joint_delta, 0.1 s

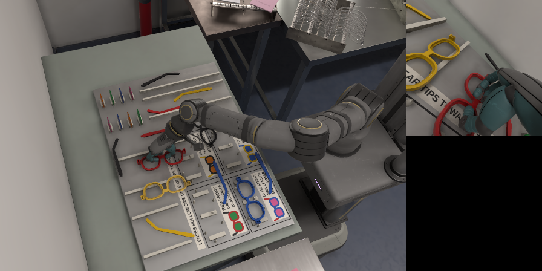R joints -27 70 -67 90 104 53 -69, 589 -122 22, -5 5 -100, 100 -5 -5, 11, tips 15 22 91, 15 55 92, 5 37 59. Torso joints 569. Base. Camera 755 419 1088, -25 -46 -85, -93 35 9

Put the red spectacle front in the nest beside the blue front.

R482460477497443556472489t500504498i501494498m500500498 B500500500
